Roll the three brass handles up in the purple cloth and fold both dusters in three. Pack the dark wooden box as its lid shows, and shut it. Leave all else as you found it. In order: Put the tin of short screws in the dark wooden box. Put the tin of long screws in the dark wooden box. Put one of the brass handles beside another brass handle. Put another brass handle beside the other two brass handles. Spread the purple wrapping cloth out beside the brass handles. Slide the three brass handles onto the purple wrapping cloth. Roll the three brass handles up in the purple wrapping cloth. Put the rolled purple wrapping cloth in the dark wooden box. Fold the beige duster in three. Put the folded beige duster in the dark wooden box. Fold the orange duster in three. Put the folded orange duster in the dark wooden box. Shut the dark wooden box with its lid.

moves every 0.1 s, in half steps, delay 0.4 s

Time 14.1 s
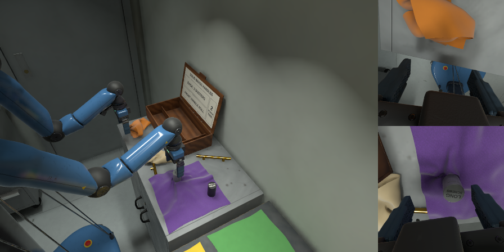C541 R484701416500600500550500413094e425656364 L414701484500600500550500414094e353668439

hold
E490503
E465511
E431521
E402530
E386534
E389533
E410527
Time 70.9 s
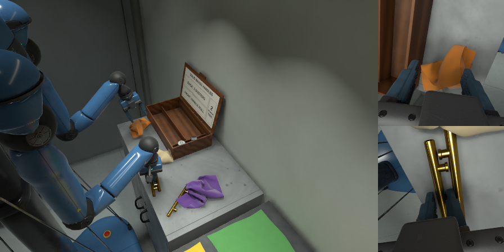C541 R457717411493600506596506528019e413672346 L434691492529596500416525452070e364671444

R509432490500502500500
R513446485500512500500
R516476482498524499504
R519490478496528499500
R522494475496528499500
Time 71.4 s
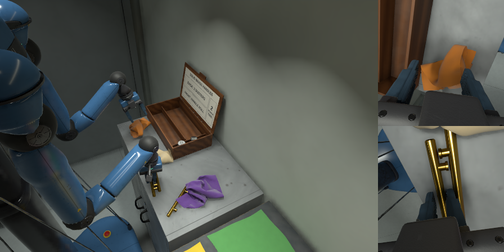C541 R457712411493600506596505528019e413672347 L434691492529596500416525452070e364671444

R527494472496528499500
R530494469495530496500
R531494463495530496500
R535496460496528499500
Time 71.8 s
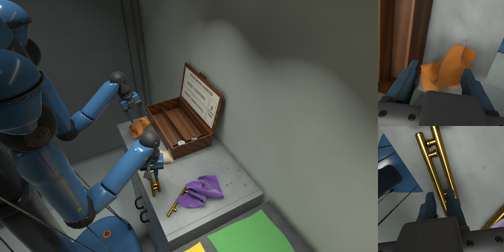C541 R461706406494600505599505511019e413672346 L434691492529596500416525452070e364671444

R537496459496528499500
R540498455497528497500
R546498451497528497500
R548498449497528497500
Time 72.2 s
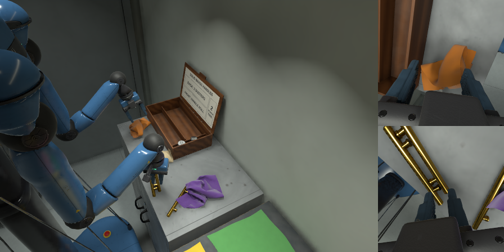C541 R468705399497600503599504488023e413672346 L434691492529596500416525452070e364671444

R551500446497530497500
R549500446497528497500
R529498465496516499500
hold
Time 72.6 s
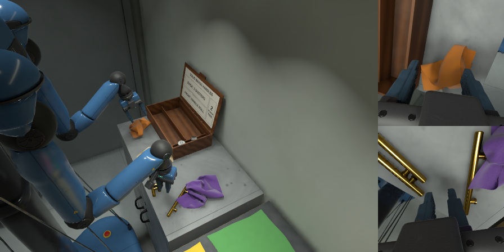C541 R477705388498600502594502466023e414672347 L434691492529596500416525452070e364671444

R500500500
hold
hold
hold
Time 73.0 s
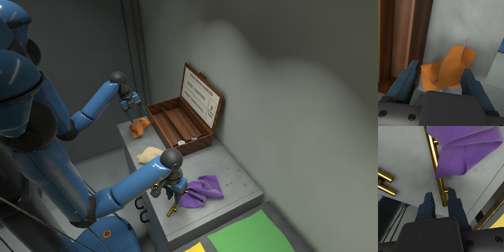C541 R485705379499600500588501452023e417671348 L434691492529596500416525452070e364671444

R499522489500502500517
R498546479500504500500
R497548482
R500540494
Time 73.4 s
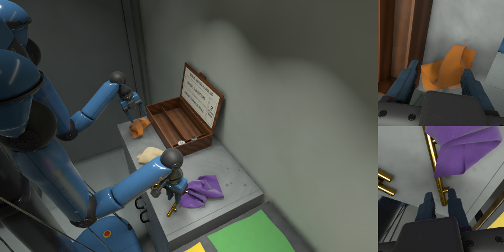C541 R485705379500600500588500452023e417671348 L434691492529596500416525452070e364671444

R500530500
R500522500
R500512500
hold
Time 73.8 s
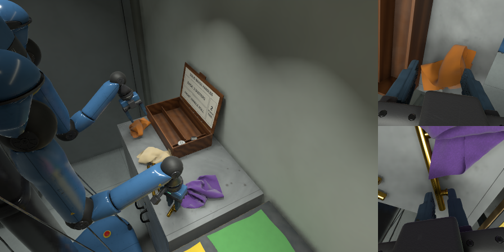C541 R485714376500600500587500450027e413672346 L434691492529596500416525452070e364671444

hold
R498498499500500500460
hold
R500500500
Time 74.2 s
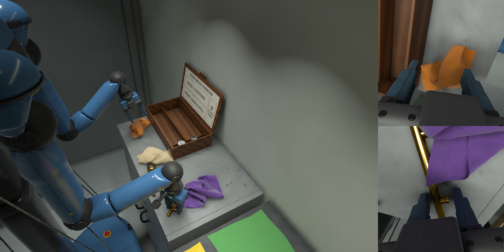C541 R485718376500600500587500450040e413672346 L434691492529596500416525452070e364671444

hold
hold
hold
hold
hold
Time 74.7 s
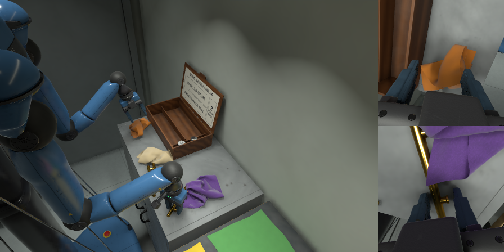C541 R485718376500600500587500451026e413672346 L434691492529596500416525452070e364671444

R486494506
R474488511
R471484514
R472484519
R477482522500490500500
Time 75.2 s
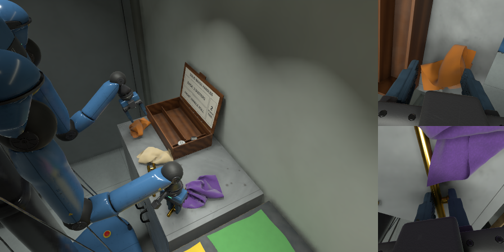C541 R484717377499600499587500451024e412672345 L434691492528596500416525452070e364671444

R483482524502478501500
R485482525502472501500
R483482524500472500500
R482482526501472498500
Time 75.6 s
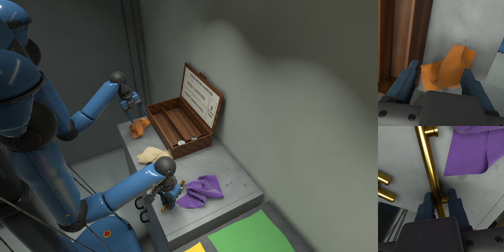C541 R478714381500600499588500453024e409671344 L434691492529596500416525452070e364671444

R481484528502472501500
R481488528502474501500
R483492530502474501500
R483496530500470500500
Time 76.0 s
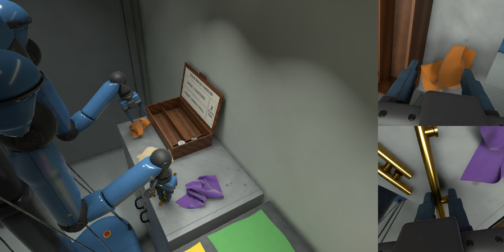C541 R474711386500600499596499473024e410671344 L434691492528596500416525452070e364671444

R480498532500468500500
R480500534502468501500
R481500536502468501500
R481500536502468501500
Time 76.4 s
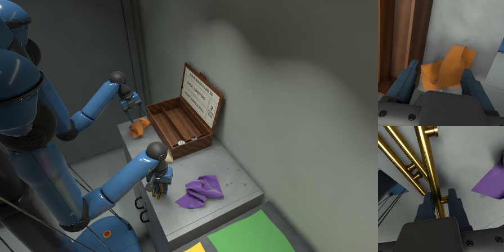C541 R470709393500600499600500495024e411672344 L434691492528596500416525452070e364671444

R482502534502470501500
R488502521502482501500
hold
hold
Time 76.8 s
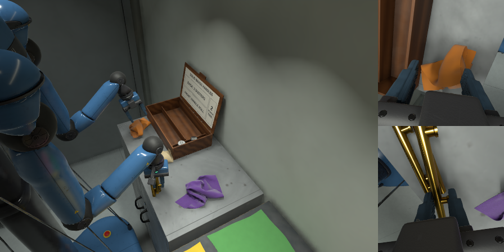C541 R466709401500600499598500520024e413672346 L434691492528596500416525452070e364671444

hold
hold
R500508500
R500518500
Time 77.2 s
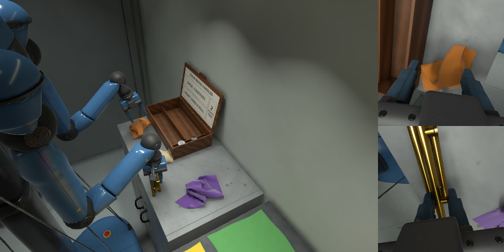C541 R465710404500600500596500528024e413672346 L434691492528596500416525452070e364671444

R498514499
hold
R500498500
hold
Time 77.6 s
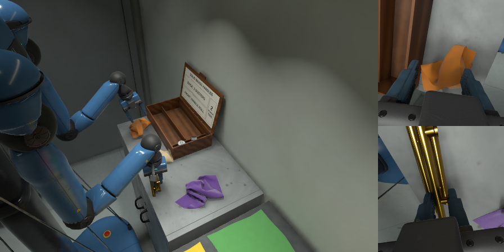C541 R465712404500600500596500528024e413672346 L434691492529596500416525452070e364671444

hold
R500502500
R500506500
R500508500
R500508500
R498508499
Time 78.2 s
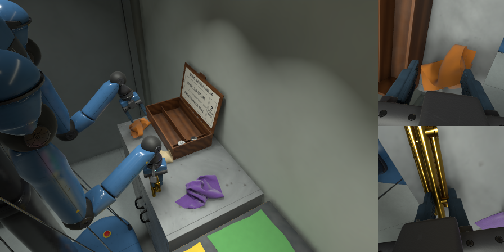C541 R465713404500600500596500528024e413672346 L434691492529596500416525452070e364671444

R500498500
hold
hold
hold
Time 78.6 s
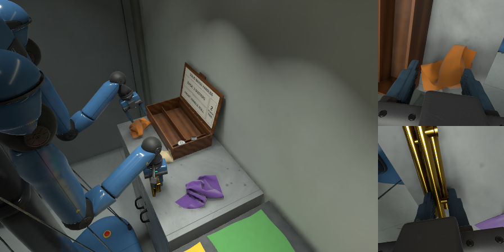C541 R465714404500600500596500528024e412671346 L434691492529596500416525452070e364671444

hold
hold
R498500499500500500518
hold
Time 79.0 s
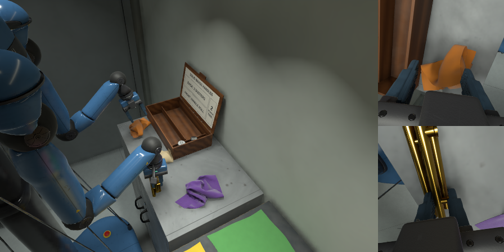C541 R465714404500600500596500528024e412672346 L434691492528596500416525452070e364671444

hold
hold
hold
hold
hold
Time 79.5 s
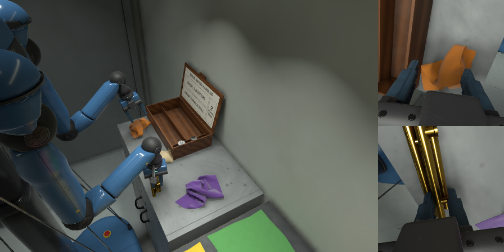C541 R465714404500600500596500528024e412672345 L434691492529596500416525452070e364671444

hold
R504464499504498493500
R511430499509494484512
R516428496513490483500
R521440492515488486525
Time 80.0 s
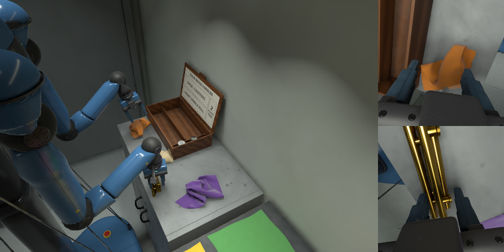C541 R465714404500600500596500528042e412672345 L434691492529596500416525452070e364671444

R532450489514486487500
R544458486515486486534
R554468480515486486500
R554478478512488487500
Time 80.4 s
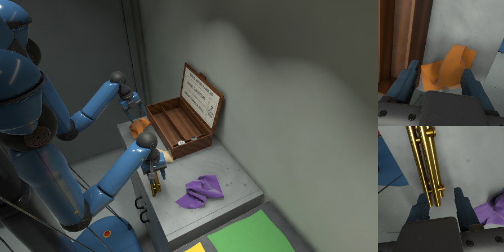C541 R468700403511599509593486534046e410672343 L434691492529596500416525452070e364671444

R535488487507492492500
R512496495503498497500
hold
hold
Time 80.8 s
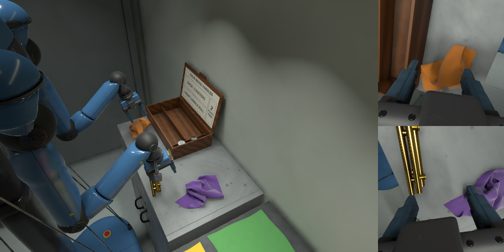C541 R477693399519596520588474540080e410671343 L434691492529596500416525452070e364671444

hold
hold
hold
B500499500
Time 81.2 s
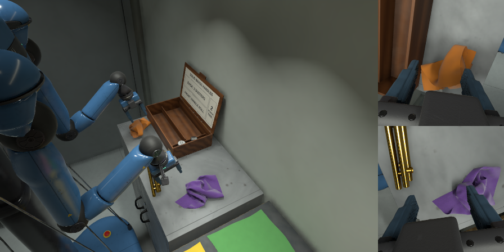C541 R480692398521595523586471541080e409671343 L434691492529596500416525452070e364671444

B500498500
B501497500
B501496500
B501495500
B501494500
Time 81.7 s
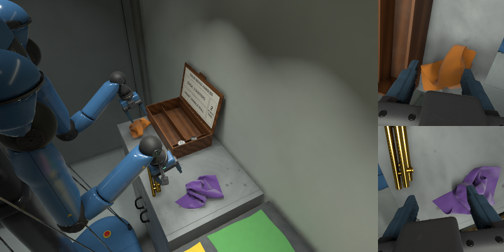C541 R481692398521595523586471541080e410671343 L434691492529596500416525452070e364671444

B501493500
B501492500
B502492500
B502491500
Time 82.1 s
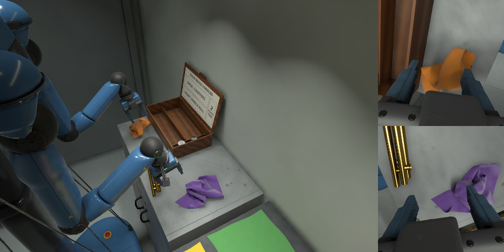C541 R482692396521595523586471541080e411671341 L435691490529596500416525452070e366671442

B502491500
B502490500
B502490500
B502490500
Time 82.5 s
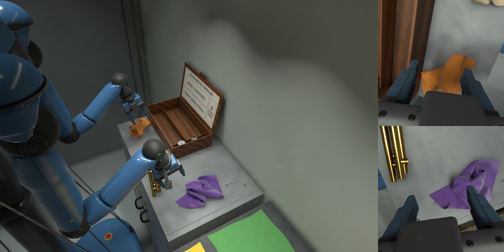C541 R484692393521595523586471541080e414671339 L438691487529596500416525452070e368671439

B502490500
B502490500
B502490500
B502490500
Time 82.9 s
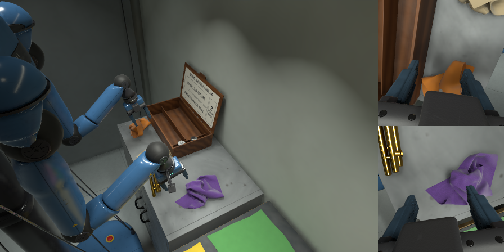C541 R488692390521595523586471541080e417671335 L441691484529596500416525452070e371671436

B502490500
B502491500
B501492500
B501492500
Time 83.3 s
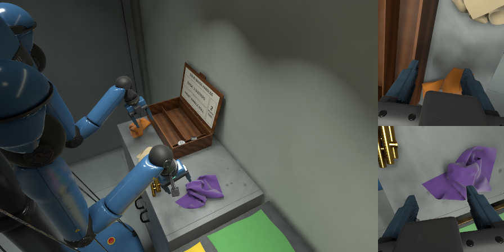C541 R491692386521595523586471541080e420671332 L444691480529596500416525452070e374671432

B501493500
B501494500
B501495500
B501495500
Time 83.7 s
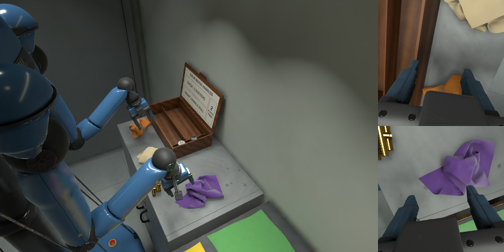C541 R493692383521595523586471541080e422671329 L446691477528596500416525452070e377671429

B501497500
B501498500
hold
hold
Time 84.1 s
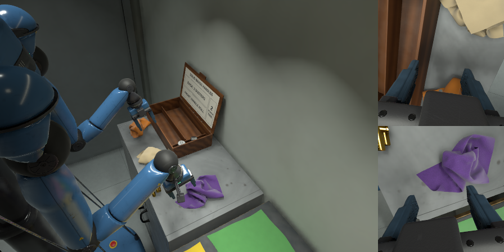C541 R495692381521595523586471541080e424671327 L448691475529596500416525452070e378671428

hold
B500499500
hold
B500498500
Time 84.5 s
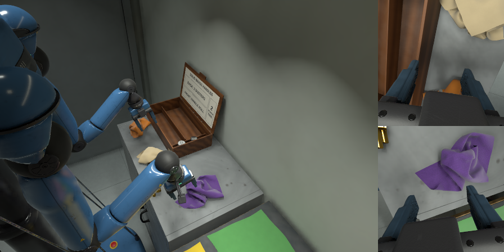C541 R495692381521595523586471541080e424671327 L448691475528596500416525452070e379671427

hold
B500498500
B501497500
B501497500
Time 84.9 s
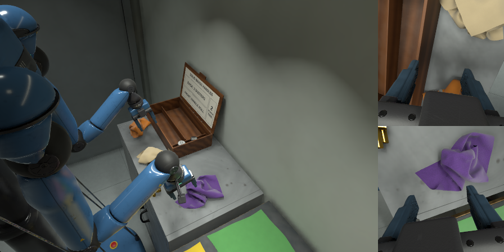C541 R495692381521595523586471541080e424671326 L449691475529596500416525452070e379671427

B501497500
B500497500
B500496500
B501496500
